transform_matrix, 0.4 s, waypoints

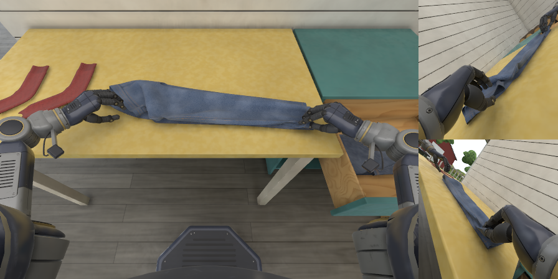R 464 -303 829, 43 48 -77, 52 57 64, 0, tips 16 46 123, 22 54 127, 5 50 126, -12 47 122, -28 49 110. L 496 288 845, 44 -49 -75, -50 56 -66, 25, tips 15 -28 124, 21 -67 125, 4 -69 125, -13 -69 121, -27 -71 109. Base. Head 0 58. Camera 101 0 1313, 53 0 -85, 0 -100 0
right matrix: -0.741 0.515 0.430 0.464 0.671 0.569 0.475 -0.303 0.000 0.641 -0.768 0.829; gripper: 0.000; thumb: 0.016 0.046 0.123; index: 0.022 0.054 0.127; middle: 0.005 0.050 0.126; ring: -0.012 0.047 0.122; little: -0.028 0.049 0.110
left matrix: -0.744 -0.500 0.443 0.496 -0.668 0.559 -0.492 0.288 -0.001 -0.662 -0.750 0.845; gripper: 0.025; thumb: 0.015 -0.028 0.124; index: 0.021 -0.067 0.125; middle: 0.004 -0.069 0.125; ring: -0.013 -0.069 0.121; little: -0.027 -0.071 0.109
base: 0.000 0.000 0.000
head: 0.000 1.012

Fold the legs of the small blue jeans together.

right matrix: -0.741 0.515 0.430 0.464 0.671 0.568 0.475 -0.303 0.000 0.641 -0.767 0.829; thumb: 0.021 0.085 0.098; index: 0.018 0.025 0.112; middle: 0.005 0.036 0.118; ring: -0.012 0.048 0.122
left matrix: -0.745 -0.487 0.456 0.505 -0.667 0.542 -0.511 0.259 0.001 -0.685 -0.728 0.838; gripper: 0.016; thumb: 0.016 -0.036 0.122; index: 0.021 -0.062 0.124; middle: 0.004 -0.066 0.125; ring: -0.013 -0.067 0.121; little: -0.027 -0.069 0.109
head: -0.002 1.011
